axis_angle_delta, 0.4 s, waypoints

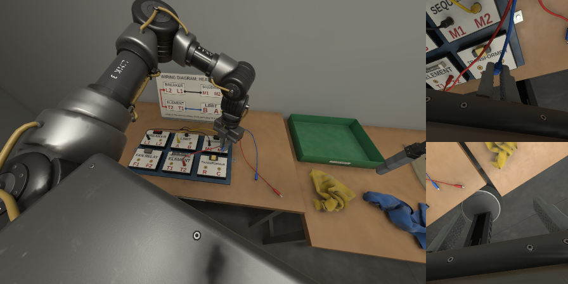R 436 -304 339, 0 0 -100, 0 -100 0, 110. L 449 158 149, -16 4 -99, -24 -97 0, 11. Base. Head 28 53. Camera 116 35 641, 54 29 -79, 47 -88 0

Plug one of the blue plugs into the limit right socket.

right position: 0.0 0.0 0.0; rotation: -0.73 -0.68 -0.05 0.1
left position: 0.7 8.0 0.8; rotation: -0.28 -0.57 -0.77 31.8; gripper: 0.0
base: 0.0 0.0 0.0
head: -0.1 0.0
